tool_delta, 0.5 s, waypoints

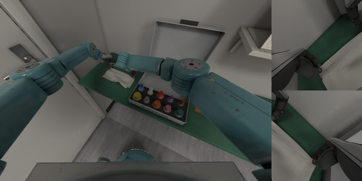R -21 461 467, 0 100 0, 46 0 89, 0, tips 12 40 123, 20 51 125, 4 54 125. L -199 462 559, 0 100 0, -45 0 -89, 0, tips 16 -40 123, 21 -55 125, 4 -53 123. Base. Camera 490, 0 81 59, 100 0 0

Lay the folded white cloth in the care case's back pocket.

R500500500500500500533t503482501i501520500m500518501 L500500500500500500533t499518501i500483500m500482502 B500500500
